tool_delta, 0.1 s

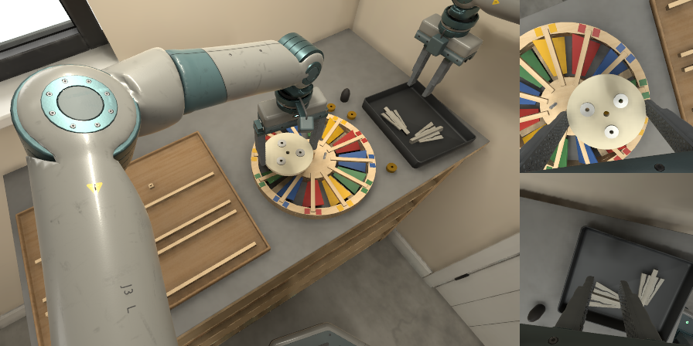R 414 589 612, 0 100 0, 56 0 -83, 40. L 49 594 410, 0 100 0, -94 -1 -33, 120. Base. Camera 1549, -3 86 51, 100 3 0

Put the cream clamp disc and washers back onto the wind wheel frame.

R500500500 L500446500500499501490 B500500500
